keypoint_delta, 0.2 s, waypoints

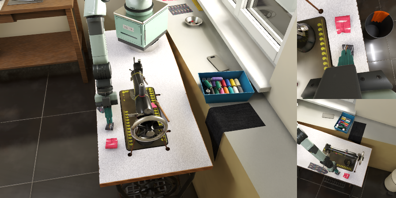R -187 910 765, 9 86 -50, -99 0 -16, 2. Camera 947, -1 71 70, 100 1 0

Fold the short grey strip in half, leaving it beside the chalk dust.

R501513500503499498494499497
